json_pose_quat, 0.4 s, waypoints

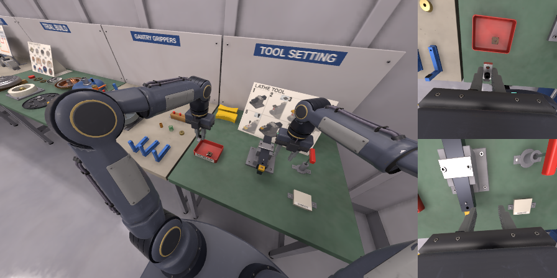R 491 -101 162, 0 0 -100, 0 -100 0, 45. L 433 251 184, -1 1 -100, 0 -100 -1, 17. Base. Camera 46 34 627, 63 29 -72, 41 -91 0
{"right": {"position": [0.491, -0.101, 0.162], "rotation": [0.001, -1.000, -0.001, 0.002], "gripper": 0.045}, "left": {"position": [0.433, 0.251, 0.184], "rotation": [0.003, -1.000, -0.002, 0.003], "gripper": 0.017}, "base": [0.000, 0.000, 0.000]}

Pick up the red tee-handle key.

{"right": {"position": [0.582, -0.228, 0.171], "rotation": [-0.001, -1.000, -0.002, 0.001]}, "left": {"position": [0.458, 0.084, 0.171], "rotation": [0.000, -1.000, -0.001, 0.003], "gripper": 0.000}}
